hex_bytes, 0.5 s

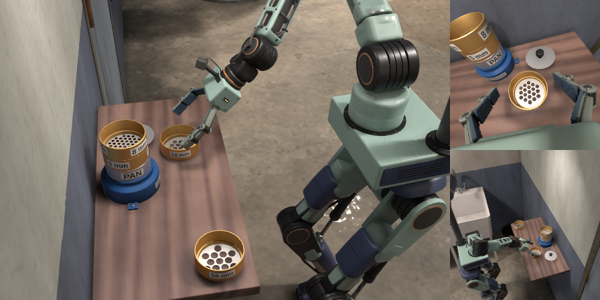R -118 825 1009, -70 69 -15, -21 0 98, 130. Camera 1748, 0 67 75, 100 0 0

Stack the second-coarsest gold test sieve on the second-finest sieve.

74080E8EF8008008000F2
